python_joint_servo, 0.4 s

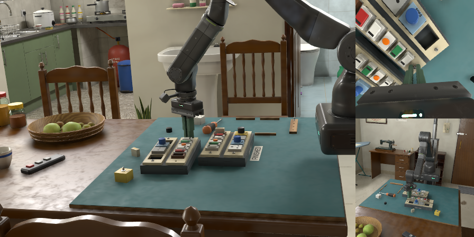R joints 6 61 81 0 38 -58, 582 -124 61, 0 0 -100, 78 -62 -1, 8. Torso joints 526. Base. Camera 270 1503 573, 20 -94 -26, -98 -19 -7
arm.servo_j([0.112, 1.059, 1.420, 0.005, 0.667, -1.018])
arm.gripper.move(0.008)
torso.move(0.526)
base.move(0.000, 0.000, 0.000)

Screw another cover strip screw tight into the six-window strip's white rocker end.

arm.servo_j([0.114, 1.060, 1.417, 0.011, 0.666, -0.174])
arm.gripper.move(0.000)
